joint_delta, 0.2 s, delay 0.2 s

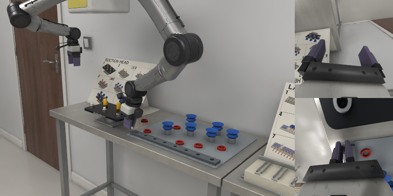R joints 16 46 -105 109 9 -47 -13, 63 -177 41, -8 23 -97, 95 32 0, 10. L joints -66 18 39 130 44 -76 -16, 24 474 231, 0 0 -100, 0 100 0, 94. Torso joints 675. Base. Camera -477 -1253 489, 49 83 -26, 86 -50 1

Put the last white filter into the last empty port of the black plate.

R653474307498586507190490 L500500500500499500500500 B500500500
